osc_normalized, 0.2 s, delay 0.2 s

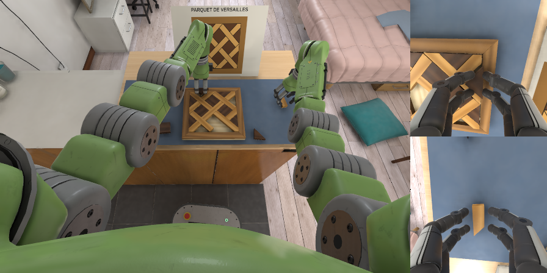R 654 -308 46, 0 0 -100, -26 97 0, 34, tips 18 -25 147, 18 25 147, -18 25 146, -18 -25 147. L 663 78 65, -10 -1 -100, 99 10 -10, 12, tips 18 14 146, 18 -14 147, -18 -15 146, -18 14 146. Base. Head 5 64. Camera 97 5 750, 43 4 -90, 9 -100 0

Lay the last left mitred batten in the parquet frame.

[-0.002, 0.000, -0.029, 0.000, 0.001, 0.007, 0.46, 0.000, 0.000, 0.000, 0.000, 0.000, 0.000, 0.000, 0.000, 0.000, 0.000, 0.000, 0.000, -0.007, 0.002, -0.008, 0.001, -0.007, 0.000, 1.00, 0.000, 0.000, 0.000, 0.000, 0.000, 0.000, 0.000, 0.000, 0.000, 0.000, 0.000, 0.000, 0.000, 0.000, 0.000, 0.000, 0.000]
